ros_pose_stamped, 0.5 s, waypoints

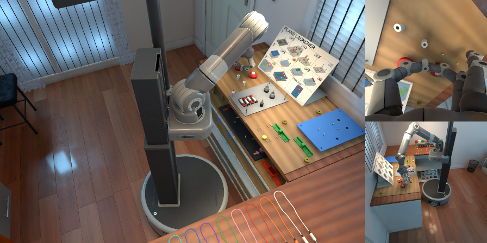R 391 522 875, -3 4 -100, -79 61 4, 10, tips 0 -20 157, 30 102 173, 0 14 159, -30 102 173. Base. Camera 85 -848 1955, -5 65 -76, 100 1 -5
pose: {position: {x: 0.3907, y: 0.5220, z: 0.8753}, orientation: {x: 0.440, y: -0.898, z: -0.022, w: 0.004}}
gripper: {position: 0.0101}
thumb: {thumb_x: 0.0000, thumb_y: -0.0195, thumb_z: 0.1573}
index: {index_x: 0.0303, index_y: 0.1021, index_z: 0.1731}
middle: {middle_x: 0.0000, middle_y: 0.0139, middle_z: 0.1593}
ring: {ring_x: -0.0303, ring_y: 0.1025, ring_z: 0.1731}
base: {forward: 0.0000, left: 0.0000, turn_left: 0.000}

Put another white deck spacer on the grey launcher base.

pose: {position: {x: 0.5002, y: 0.4523, z: 0.9180}, orientation: {x: 0.403, y: -0.915, z: -0.024, w: 0.006}}
gripper: {position: 0.0000}
thumb: {thumb_x: 0.0000, thumb_y: -0.0153, thumb_z: 0.1555}
index: {index_x: 0.0303, index_y: 0.0976, index_z: 0.1758}
middle: {middle_x: 0.0000, middle_y: 0.0073, middle_z: 0.1562}
ring: {ring_x: -0.0303, ring_y: 0.0984, ring_z: 0.1751}
